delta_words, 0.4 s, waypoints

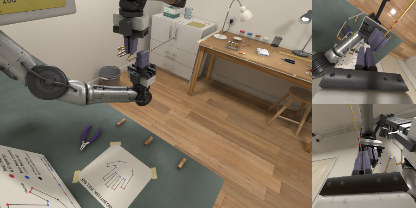R -22 264 566, 0 -100 0, -82 0 58, 0. L -59 238 550, 0 100 0, 95 0 -31, 4. Camera 632, 6 65 76, 100 -9 0

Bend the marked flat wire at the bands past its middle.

R left 41 near 51 ccw 8 close 1 L right 9 up 2 away 6 cw 6 open 14
